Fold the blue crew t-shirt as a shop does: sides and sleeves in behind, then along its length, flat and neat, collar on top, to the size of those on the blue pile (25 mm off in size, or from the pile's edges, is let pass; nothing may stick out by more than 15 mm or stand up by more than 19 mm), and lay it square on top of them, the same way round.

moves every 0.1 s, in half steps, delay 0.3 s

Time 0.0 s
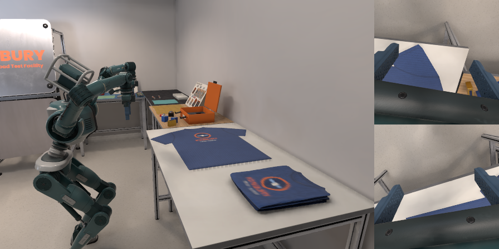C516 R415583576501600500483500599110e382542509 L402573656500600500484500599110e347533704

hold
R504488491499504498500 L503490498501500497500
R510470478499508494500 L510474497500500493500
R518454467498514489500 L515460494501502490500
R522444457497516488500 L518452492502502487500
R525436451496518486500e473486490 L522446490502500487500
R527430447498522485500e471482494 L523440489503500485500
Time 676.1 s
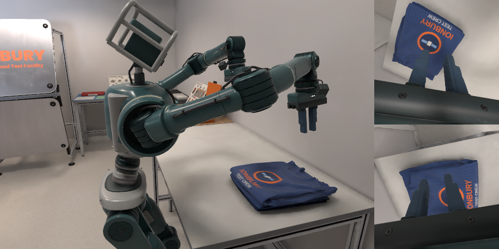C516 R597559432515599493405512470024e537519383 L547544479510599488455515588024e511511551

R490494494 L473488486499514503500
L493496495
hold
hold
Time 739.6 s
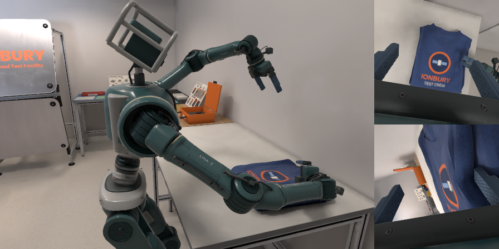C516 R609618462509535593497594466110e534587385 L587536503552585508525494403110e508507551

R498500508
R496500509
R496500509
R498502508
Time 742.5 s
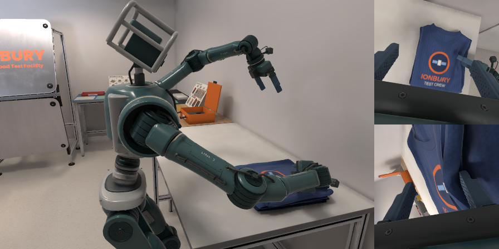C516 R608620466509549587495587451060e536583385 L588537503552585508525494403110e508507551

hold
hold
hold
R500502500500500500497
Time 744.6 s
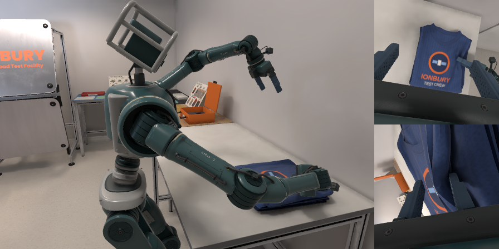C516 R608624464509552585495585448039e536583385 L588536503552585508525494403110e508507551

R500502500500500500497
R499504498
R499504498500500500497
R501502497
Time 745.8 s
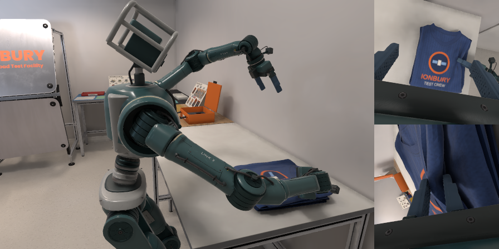C516 R608626463509552585495585448021e536584385 L588536503552585508525494403110e508507551

R499504498500500500497
R499502498
R499502498500500500497
hold
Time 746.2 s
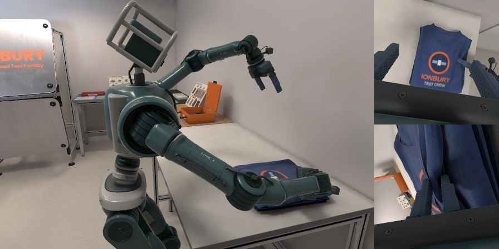C516 R608626463509552585495585448012e535584385 L588537503552585508525494403110e508507551

R501502497500500500497
R501504497
hold
R500502500
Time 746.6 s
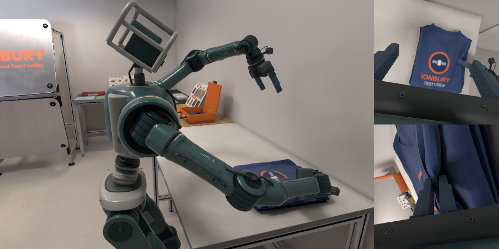C516 R608627463509552585495585448009e535585385 L588536503552585508525494403110e508507551

R499502498
R499504498
hold
hold
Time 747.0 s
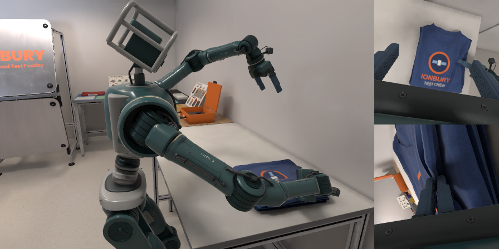C516 R608627462509552585495585448005e535585385 L588536503552585508525494403110e508507551

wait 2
R502498499
R501496497
R501496497
R501498495
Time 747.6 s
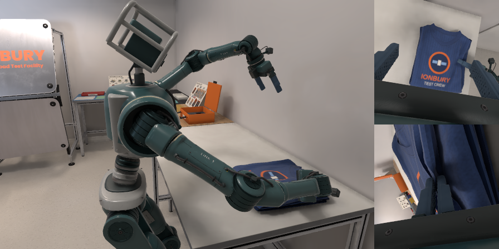C516 R608628462509552585495585448005e535585385 L588536503552585508525494403110e508507551

R501498495
R503496494503498501500
R502496492504498500500
R504498491504498500500
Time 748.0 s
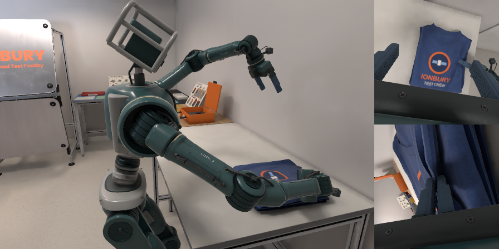C516 R608627461509552585495585448005e535585385 L588536503552585508525494403110e508507551

R503498489504498500500
R504496491504498500500
R501498490504498500500
R502500492
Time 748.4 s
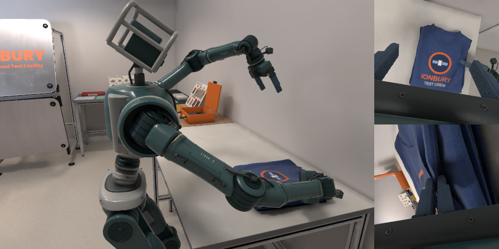C516 R608627459507550587496587451005e535585385 L588536503552585508525494403110e508507551

R504500491503498501500
R502500492504498500500
R502500492504498500500
R503502489504498500500
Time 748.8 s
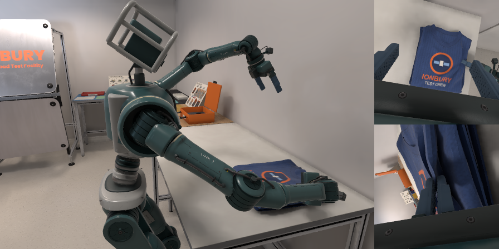C516 R609626457506547588496588453005e535585386 L588536503552585508525494403110e508507551

R504500491504498500500
R504502491503498498500
R504502491503498498500
R502502492504498500500
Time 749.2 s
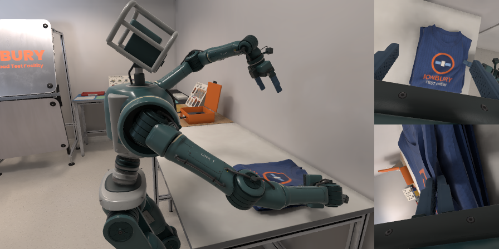C516 R610626455505544590497590456005e536585388 L588536503552585508525494403110e508507551

R502502492
R501500495503500501500
R501500497
hold
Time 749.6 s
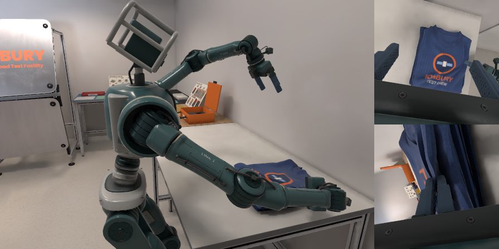C516 R610627454504541591498591459005e536585389 L588536503552585508525494403110e508507551

hold
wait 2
R501496502500500500530
R500492504
R500490504
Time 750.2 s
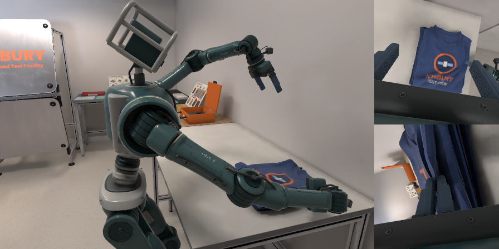C516 R610627453504541591498591460005e537585390 L588536503552585508525494403110e508507551

R499490503
R500490504
R500492504
hold
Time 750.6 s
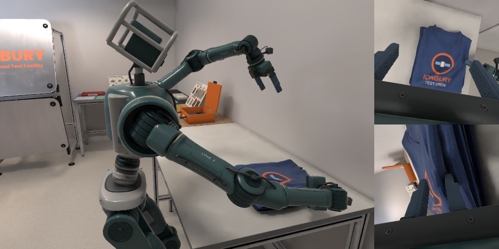C516 R610625454504541591498591460030e537585389 L588536503552585508525494403110e508507551

R500498500
hold
hold
R500502500500500500497 L504526502503514505500
R499504498 L508552502506526510500
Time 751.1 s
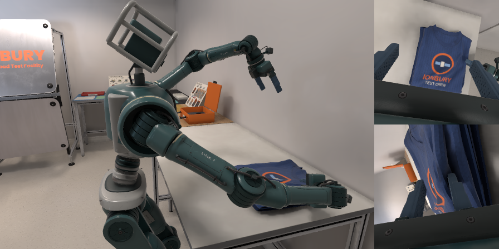C516 R610624454504541591498591459035e537585389 L588536503552585508525494403110e508507551

R499506498502500499497 L508562502506530510500
R501504497 L507560500506530510500
R501502497503500501497 L507558500505530509500
R502502499 L508556502505528509500
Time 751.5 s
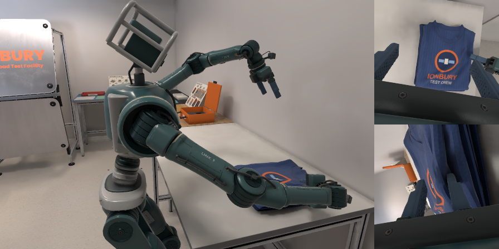C516 R610624454504540591498591460029e537585389 L589544503549587504513497401110e509510552

R500504500502500499497 L508556502504528507500
R499502498502500499500 L507554500504528507500
R499504498503500501497 L507554500504528507500
L508554502504528507500
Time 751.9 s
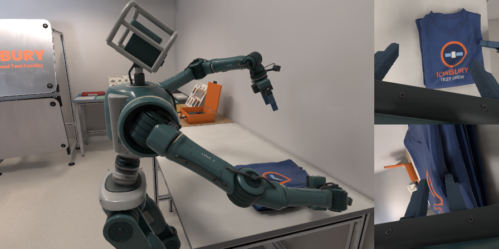C516 R610625454504539592498592461023e537585389 L590556504543590497491501400110e512517555

R500502500500500500497 L508554502503528505500
R501502497500500500500 L507552500503528505500
R501504497500500500497 L507550500502528503500
R500502500 L507550500502528503500
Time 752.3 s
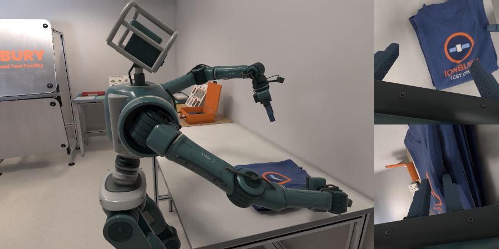C516 R610626454504538593498593462017e536586390 L592568504538592491470503405110e514525557

R500502500502500499497 L505550501502528503500
L507548500502526503500
R499502498500500500497 L507548500502526503500
L507548500502526503500
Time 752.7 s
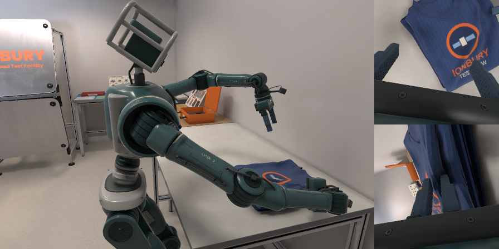C516 R610626453504538593499593462011e537586390 L594579504532594485450504413110e516532558

R499502498500500500497 L507546500499526503500
R500502500 L507546500499526503500
L507546500501526502500
L506544499501526502500
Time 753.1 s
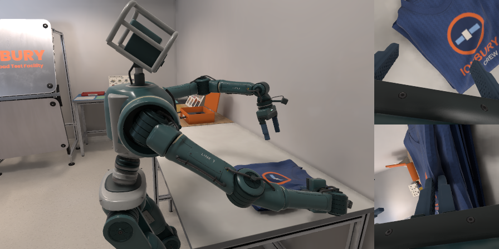C516 R610626453504537593499593463004e536586390 L595589504526595481434503425110e518538557

L506542499498524501500
R500502500500500500507 L507542500498524501500
L506542503500524500500
L505542501500524500500
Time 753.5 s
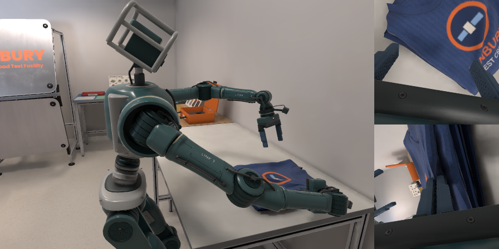C516 R610627453504537593499593463004e536586391 L597599504520595476420502440110e520545555

L506540499498522501500
L506538499498522501500
R501502497 L506538499498522501500
L506538499497522499500
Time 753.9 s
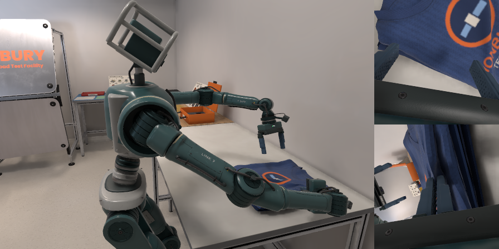C516 R610627453504537593499593463004e536586391 L598609504514595471410500457110e522553550

R500500500 L506538499497522499500
L507534500500520500500
L504520500500512500500
hold
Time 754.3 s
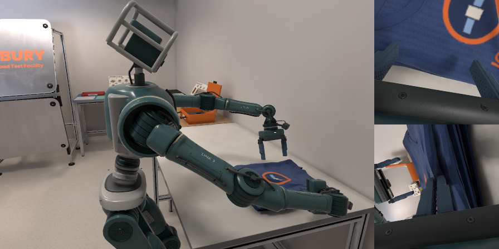C516 R610627453504537593499593463004e537586391 L600618504509594467404500473110e523558544

hold
hold
L500512500
L500524500
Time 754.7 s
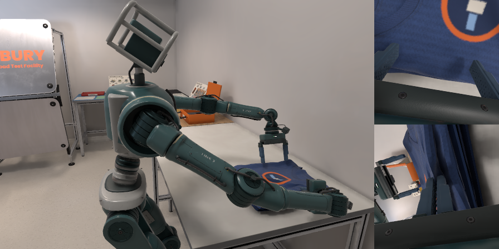C516 R610627453504537593499593463004e537586391 L600620504507594466402500478110e524560541

L500528500
L500522500
L500520500
L501516502
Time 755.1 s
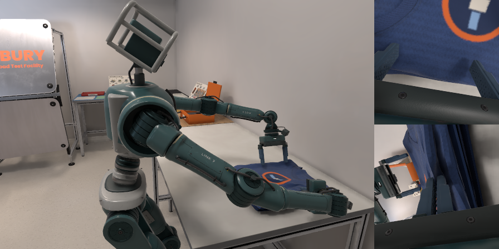C516 R610627453504537593499593463004e537586391 L600624504507594467403500478110e524562540

L500512500500502500500
L499510503
L498508504
L499506505
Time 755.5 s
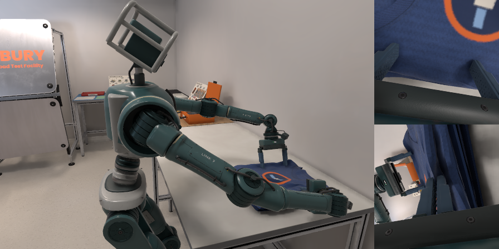C516 R610627453504537593499593463004e537586391 L600628504507594467402500478110e524563538

L499504505
L499502505
L497500506
L498500508
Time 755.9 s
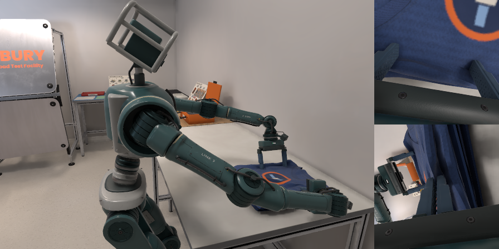C516 R610627453504537593499593463004e537586391 L600629505507594466402500479110e524564539

L498500508
L500500507
L498500508
L498500508
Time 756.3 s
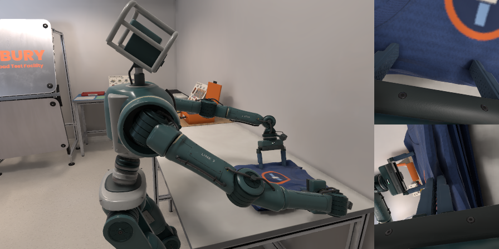C516 R610627453504537593499593463004e537586391 L600629506507594466402500479110e523564540

L499500510
L498500508
L499500505
hold
